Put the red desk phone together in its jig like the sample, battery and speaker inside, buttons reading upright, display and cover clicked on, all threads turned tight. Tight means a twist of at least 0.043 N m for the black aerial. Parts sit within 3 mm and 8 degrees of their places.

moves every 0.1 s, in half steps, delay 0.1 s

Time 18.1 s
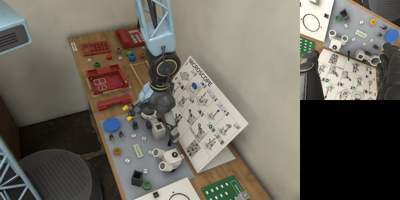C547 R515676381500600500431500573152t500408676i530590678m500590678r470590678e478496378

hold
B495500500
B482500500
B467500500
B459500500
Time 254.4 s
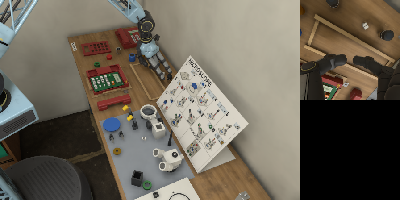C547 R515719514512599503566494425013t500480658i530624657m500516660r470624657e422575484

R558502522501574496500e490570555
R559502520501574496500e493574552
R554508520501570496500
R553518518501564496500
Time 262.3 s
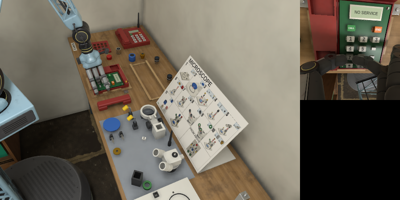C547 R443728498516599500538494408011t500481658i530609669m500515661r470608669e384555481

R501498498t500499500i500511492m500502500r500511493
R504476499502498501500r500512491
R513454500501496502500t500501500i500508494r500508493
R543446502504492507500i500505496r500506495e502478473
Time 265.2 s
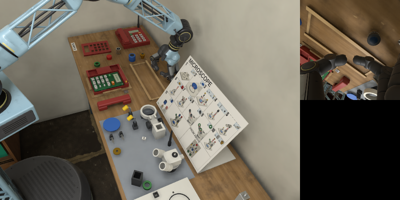C547 R526721503468595506576529441013t500481658i530623658m500517661r470621660e453594470

R504510501
R502512501
R500512500
R500512500
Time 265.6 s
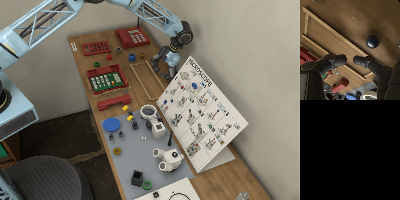C547 R526723503468595506576529441013t500481658i530623658m500517661r470621660e454596471

R500510500
R500510500
R501510498
R501508498
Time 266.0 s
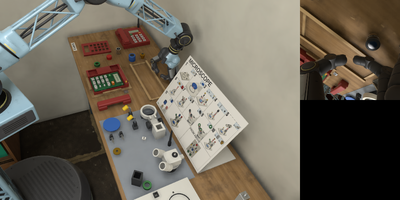C547 R526725503468595506576529441013t500481658i530624658m500517661r470621660e454597471

R498498499i500502498
R498496501i500502498
hold
Ri500502498
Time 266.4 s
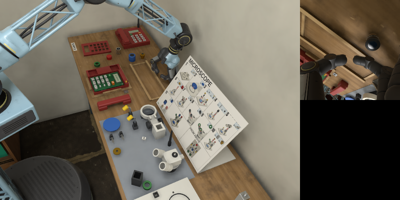C547 R526725503469595506576529441013t500481658i530624658m500517661r470621660e454597471

Ri500499501
hold
hold
R500504500i500498501
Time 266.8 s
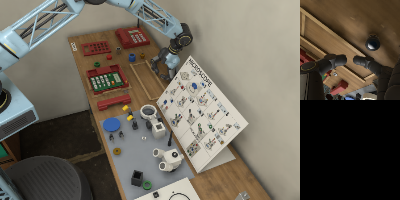C547 R526725503468595506576529441013t500481658i530623658m500517661r470621660e454597471

R498506499
R492506500i500500499
R485506502i500501498
R484504504i500499501
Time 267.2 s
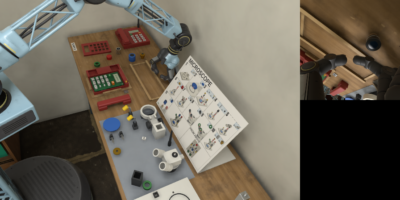C547 R525726503469595506576528441013t500481658i530625656m500517661r470621660e453596471

R482502503i500499501
R476502503i500496503
R470502503i500498502
R467504505
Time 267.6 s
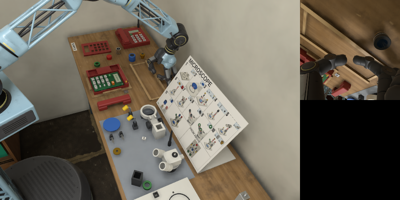C547 R520726504469595505576528441013t500481658i530626655m500517661r470621660e451593472

R467504507i500496504
R468502509i500498502
R467502511
R471504514i500497503
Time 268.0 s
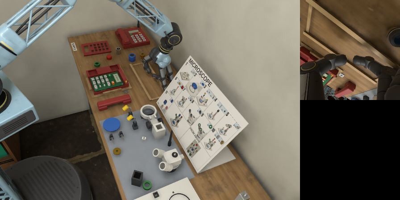C547 R514727506469595505576528441013t500481658i530627654m500517661r470621660e447590474

R472504517i500497503
R473502519
R477502522
R480502525i500495505
